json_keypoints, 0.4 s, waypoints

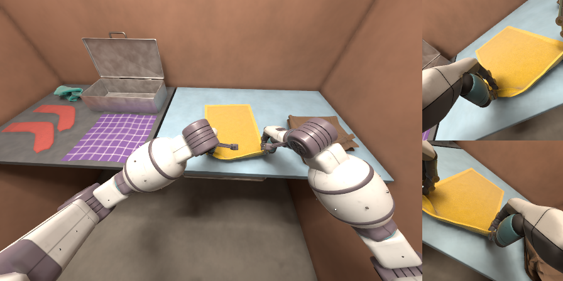R 592 -214 916, 4 0 -100, 100 6 4, 0, tips 22 52 151, 28 70 154, 6 64 151. L 593 25 894, 2 0 -100, -100 -1 -2, 0, tips 24 -52 151, 34 -71 153, 6 -69 152. Base. Head 3 49. Camera 208 4 1406, 66 3 -75, 5 -100 0
{"right": {"points": [587.1, -214.4, 1035.8, 582.4, -214.7, 915.5, 602.4, -213.6, 916.3], "thumb": [21.9, 51.7, 151.4], "index": [27.9, 69.6, 153.8], "middle": [5.6, 64.1, 151.4]}, "left": {"points": [590.5, 25.1, 1014.2, 582.8, 25.4, 894.0, 602.8, 25.6, 894.4], "thumb": [24.4, -52.0, 150.5], "index": [33.9, -70.9, 153.4], "middle": [5.9, -69.1, 151.7]}, "base": [0.0, 0.0, 0.000], "head": [0.048, 0.851]}

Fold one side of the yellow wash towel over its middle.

{"right": {"points": [586.5, -213.6, 1038.1, 583.4, -214.6, 917.7, 603.3, -213.5, 918.8], "thumb": [26.0, 84.3, 135.3], "index": [29.0, 45.1, 142.7], "middle": [6.3, 57.6, 148.5]}, "left": {"points": [594.2, 25.1, 1021.9, 586.5, 25.5, 901.7, 606.5, 25.6, 902.1], "thumb": [26.2, -81.5, 135.5], "index": [29.4, -48.7, 143.4], "middle": [6.0, -63.3, 148.7]}}
